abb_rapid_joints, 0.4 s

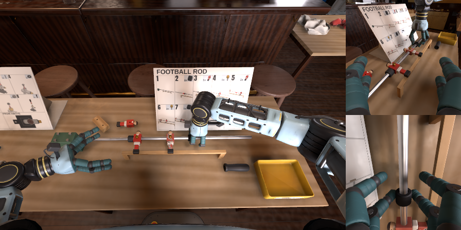R joints 58 31 -84 94 62 -81 -117, 441 -96 79, 1 0 -100, -100 -1 -1, 50, tips 19 -33 131, 19 33 131, -19 19 134, -19 -19 134. L joints -37 20 28 120 105 -73 6, 343 240 193, 49 -83 -27, -86 -51 0, 112, tips 19 66 131, 19 -66 131, -19 -66 131, -19 66 131. Torso joints 820. Base. Head 0 54. Camera 125 1 690, 58 0 -81, 0 -100 0
T_ROB_R: MoveAbsJ [58.1,31.2,-83.9,94.0,61.7,-81.0,-117.2], vmax, fine, tool0;
T_ROB_R: g_MoveTo 49.9;
T_ROB_R: Set_thumb [18.6,-33.2,131.2];
T_ROB_R: Set_index [18.6,32.9,130.8];
T_ROB_R: Set_middle [-18.6,19.4,134.3];
T_ROB_R: Set_ring [-18.6,-18.8,134.3];
T_ROB_L: MoveAbsJ [-36.8,20.0,27.9,119.7,104.5,-72.5,6.5], vmax, fine, tool0;
T_ROB_L: g_MoveTo 111.7;
T_ROB_L: Set_thumb [18.6,66.0,131.1];
T_ROB_L: Set_index [18.6,-66.1,131.1];
T_ROB_L: Set_middle [-18.6,-66.1,131.0];
T_ROB_L: Set_ring [-18.6,66.0,131.1];
Set_torso [819.9];
Set_base [0.0,0.0,0.0];
Set_head [-0.1,54.5];

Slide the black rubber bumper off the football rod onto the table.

T_ROB_R: MoveAbsJ [56.8,49.9,-82.2,99.9,65.7,-76.1,-129.4], vmax, fine, tool0;
T_ROB_R: Set_index [18.6,32.8,130.8];
T_ROB_R: Set_middle [-18.6,8.1,131.3];
T_ROB_R: Set_ring [-18.6,-7.2,131.4];
T_ROB_L: MoveAbsJ [-36.9,20.0,27.8,119.6,104.5,-72.5,6.4], vmax, fine, tool0;
T_ROB_L: Set_thumb [18.6,66.1,131.0];
T_ROB_L: Set_ring [-18.6,66.1,131.0];
Set_base [0.1,0.0,0.0];
Set_head [0.0,54.4];
